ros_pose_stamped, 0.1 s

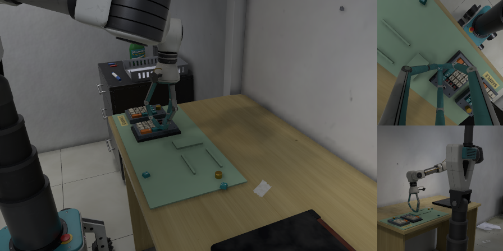R 468 -101 63, -14 -5 -99, -26 96 -2, 13, tips 0 -13 200, 12 7 199, -10 6 199. Base. Camera 222 -960 528, 32 82 -47, 93 -37 -2
pose: {position: {x: 0.4676, y: -0.1012, z: 0.0630}, orientation: {x: 0.131, y: -0.988, z: 0.018, w: 0.075}}
gripper: {position: 0.0130}
thumb: {thumb_x: 0.0000, thumb_y: -0.0132, thumb_z: 0.1996}
index: {index_x: 0.0121, index_y: 0.0073, index_z: 0.1995}
middle: {middle_x: -0.0098, middle_y: 0.0059, middle_z: 0.1987}
base: {forward: 0.0000, left: 0.0000, turn_left: 0.000}

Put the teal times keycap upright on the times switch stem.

pose: {position: {x: 0.4791, y: -0.0664, z: 0.0631}, orientation: {x: 0.357, y: -0.928, z: -0.003, w: 0.106}}
gripper: {position: 0.0000}
thumb: {thumb_x: 0.0000, thumb_y: -0.0097, thumb_z: 0.1984}
index: {index_x: 0.0081, index_y: 0.0024, index_z: 0.1975}
middle: {middle_x: -0.0069, middle_y: 0.0035, middle_z: 0.1981}
base: {forward: 0.0002, left: 0.0000, turn_left: 0.000}
